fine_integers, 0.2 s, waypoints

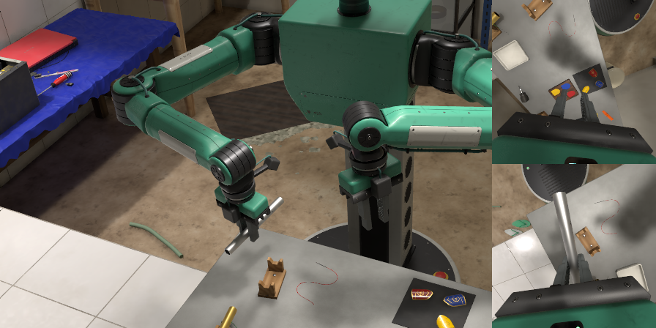R 581 -52 140, -12 0 -99, 26 96 -4, 17. L 571 229 252, 2 9 -100, -80 59 4, 27. Camera 1620 599 1210, -69 -42 -59, -45 89 -11
58101,-5151,14033,-4019,-29942,315,1711,57123,22851,25185,-13884,27503,1074,2723

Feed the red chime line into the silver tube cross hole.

57732,-6816,15924,-6317,-28537,-1197,0,55968,20492,22185,-14687,26997,1014,2723
